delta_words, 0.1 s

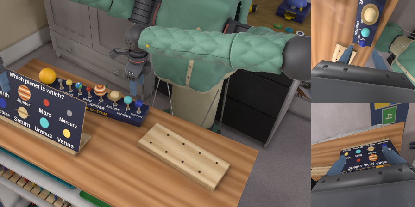R -456 680 765, 0 100 0, -88 0 47, 110. L -27 823 925, 0 100 0, 35 0 94, 57. Camera 985, 3 70 71, 100 -5 0

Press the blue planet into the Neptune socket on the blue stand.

R left 1 L left 24 up 42 away 9 tipaway 0
